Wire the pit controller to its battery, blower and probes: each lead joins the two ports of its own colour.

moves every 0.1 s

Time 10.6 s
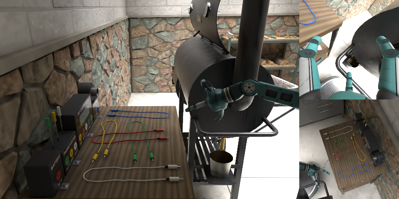C522 R559606492472560575593498536148t500416653i573542653m427542653e647570419

hold
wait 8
R499499499499499500500
R494491493496496501500t500506500i495497500m505497500
R488482486493491501500t500512500i490494500m510494500
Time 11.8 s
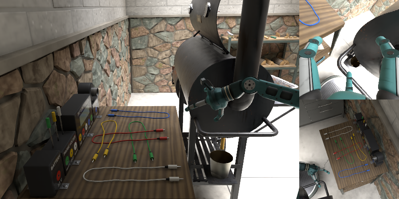C522 R558604490469562572592500540145t500419653i570540653m430540653e647570419

R481475478490487502500t500511500i490494500m510494500
R477471473488486503500t500509500i491495500m509495500
R474470469487485504500t500506500i491495500m509495500
R473471466486484504500t500505500i491495500m509495500
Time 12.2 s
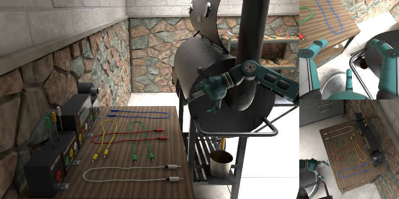C522 R548592478453571552581512557118t500431653i558533653m442533653e643570421

R473475465486483505500t500505500i491495500m509495500
R472478464486483506500t500507500i491495500m509495500
R471480464485483506500t500508500i491495500m510495500
R470481464485483506500t500508500i490494500m510494500
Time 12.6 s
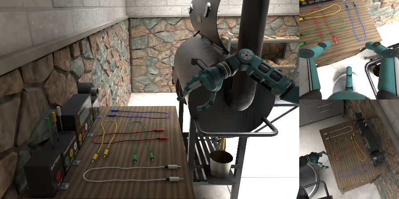C522 R536583462438574524564531570096t500440653i547527653m453527653e635571427

R469483465485483507500t500508500i490494500m510494500
R469484466486483507500t500508500i490494496m510494495
R474487474489487506500t500508500i490494490m510494490
R482491481492491504500t500508500i490494487m510494486
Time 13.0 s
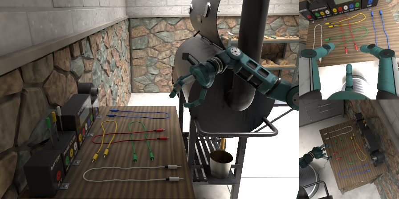C522 R524577449429571497545548575069t500449653i534520647m466519646e626571432

R491495490496495502500t500511495i490494488m510494488
Rt500512490i490495492m510494492
Rt500512488i491495496m509495497
Rt500512488i492496498m509495499
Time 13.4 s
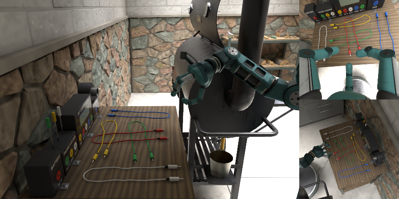C522 R522576447429570494543550575042t500464642i523513637m478513637e624571433

Rt500510493i491495500m509495500
Rt500508496i496497500m504497500 B501500502
Rt500506499i496498500m504498500 B503500511
Rt500505500i497498500 B508500527
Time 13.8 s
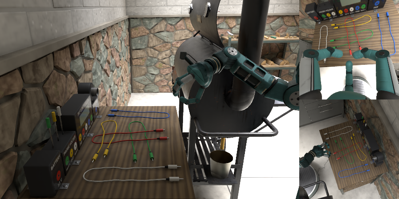C522 R522576445429570492541551576025t500474637i517510637m484509637e623571433

R499500499t500504500 B514501545
R498501498500500500500t500507500 B518501559
B520501567
R499501498t500503499i499500499 B522501571
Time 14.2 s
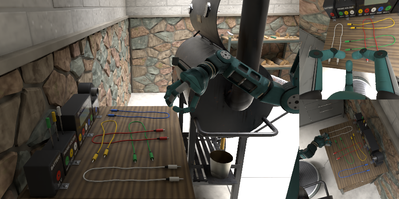C522 R513576420431570480528551582018t500481637i514508637m485509637e617571427

Rt500504497i494496496m507496496 B522501572
Rt500502500i501500500m501500500 B520501566
B517501556
Ri503502502m497502502 B513501541
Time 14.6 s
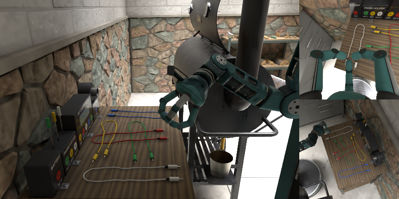C522 R509576393436570468513551585015t500483636i514508636m487508636e609571419

R500499501 B508500525
R500499502 B504500506
R501499503 B506500487
B514500469
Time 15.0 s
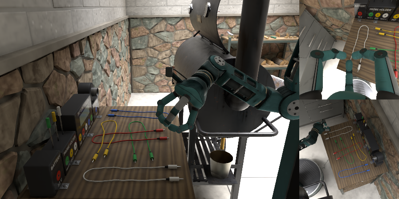C522 R508576392436569468512551585016t500483637i514508637m486508637e607571417

R499501501 B524499453
R496502500 B532499440
B537498431
B539498428
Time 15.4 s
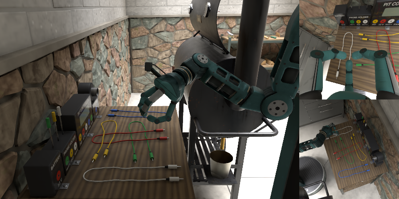C522 R491576410431570479527551582016t500483637i514508637m486508637e595571417

B537498429
B534498435
B528498445
B522499459
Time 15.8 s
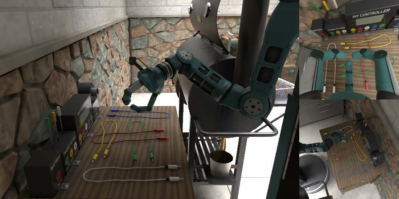C522 R478576431429570492541551576016t500483637i514508637m486508637e581571419

B512500477
R501499499
R502499498
hold
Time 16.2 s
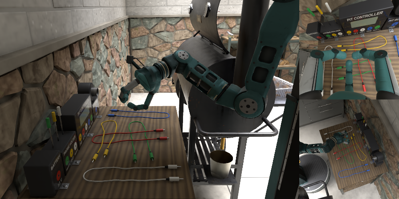C522 R477576434428570494543551575016t500483637i514508637m486508637e578571420

hold
hold
hold
hold
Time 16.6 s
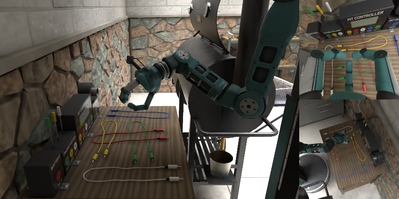C522 R477576433429570494543551575016t500483637i514508637m486508637e578571420

hold
hold
R498504510498504499500
R494509522495508499500
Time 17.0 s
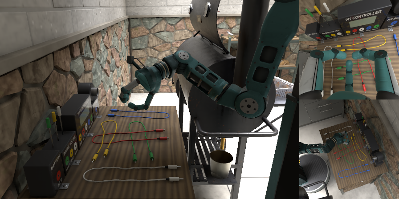C522 R476577436429570495546552572016t500483637i514508637m486508637e578571420

R491515535492512498500
R490520543490516497500
R490522547488518497500
R490523547488519497500
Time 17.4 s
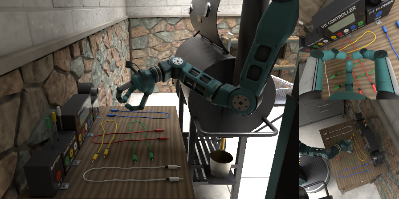C522 R472585454431572499562560552016t500483637i514508637m486508637e575570424

R489522548488519497500
R489522548487520496500
R489521548487520496500
R490521548488520496500
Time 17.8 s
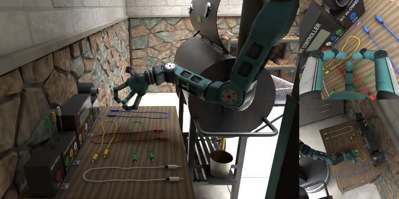C522 R468595474435576504575563521016t500483637i514508637m486508637e568567431

R490521548489519496500
R490521545489518496500
R490520536491515497500
R492517524494511498500
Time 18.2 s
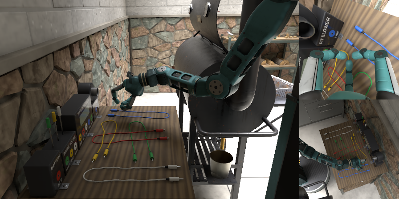C522 R464603491441580507580560493016t500483637i514508637m486508637e561563440

R496510511497506498500
hold
R500500499
R500499499
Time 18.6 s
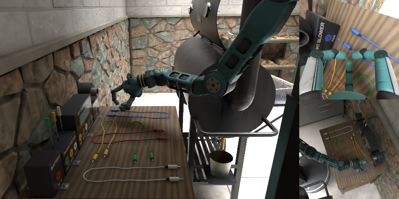C522 R463605493442581507580559490016t500483637i514508637m486508637e559561442

hold
hold
R494506501
R488512501500499500500
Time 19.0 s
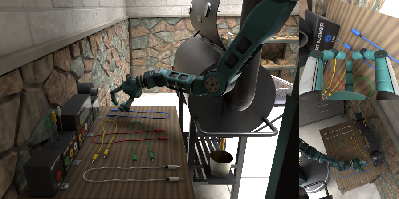C522 R462607493442581507580558490016t500483637i514508637m486508637e558561442

R484517501
R484519502500499501500
R488518501
R493514501501499500500
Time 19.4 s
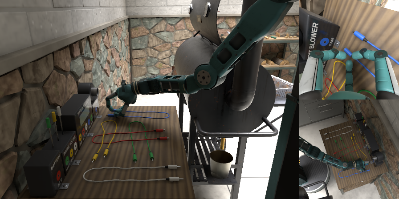C522 R456614494441581506580559491016t500483637i514508637m486508637e551556447

R497510500
R499506500500500500500
R501504500
hold
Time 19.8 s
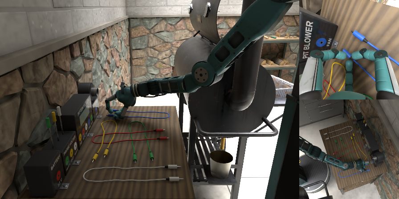C522 R455616494441581506580559491016t500483637i514508636m486508637e549554448

hold
Rt500503500i498499500m502499500
Rt500506500i496498500m504497500
hold
Rt500505500i496498500m504497500
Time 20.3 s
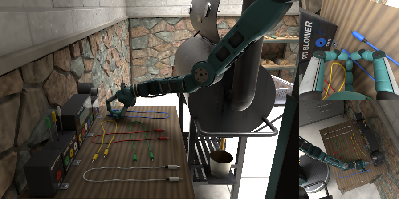C522 R456616494441581506580559491007t500489637i511506636m489506637e549554448

Rt500505500i496498500m504497500
Rt500503497i495497496m506497496
Rt500506495i490494491m510494491
Rt500504496
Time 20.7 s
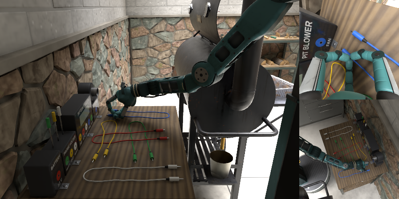C522 R456616494441581506580559491003t500493633i510506636m491505637e549554448

Ri489494491
Rt500504499m510494492
R499501499i489494492
Rt500504498i489493491m511493491
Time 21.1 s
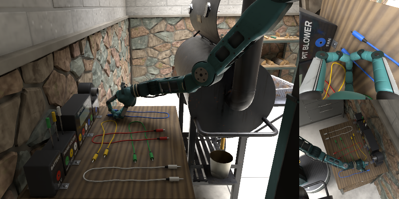C522 R456616494441581507580559491001t500494633i509505636m491505637e549554448

Rt500505497i488493490m512493490
Ri487492489m513492489
R500501500
Rt500506496i486492488m514492488
Rt500507496i485491487m515491487
hold
Ri484491486m516491486
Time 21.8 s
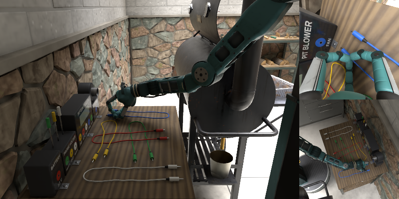C522 R456616494442581506580559491001t500495633i509505636m491505637e549554448

Rt500508495i483490485m517490485
hold
R500499499t500509494i482490483m518489483
R499492498500500501500
R498483494500499502500t500510493i481489482m520489482
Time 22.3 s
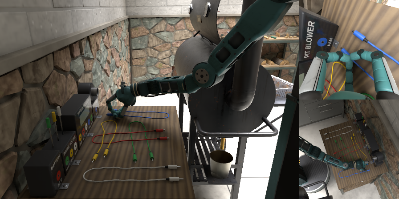C522 R455614493441580506580559491001t500495633i509505637m491505637e550555448

R495471483500497502500i480488481m520488481
R492467471500497502500
R490475460501497502500t500511492i479488479m521488479
R489489452501496501500t500512491i478487478m522487478
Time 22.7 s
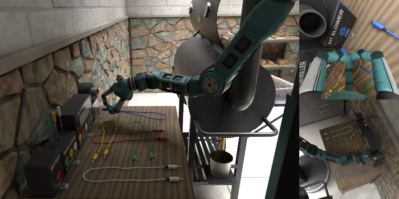C522 R452604480439579504579561495001t500496633i509505637m491505637e554560440

R490501449500496501500
R491509453499497501500i477487477m523487477
R491512465499498501500t500513490i477487476m524486476
R491510479499498501500i476486475m524486475
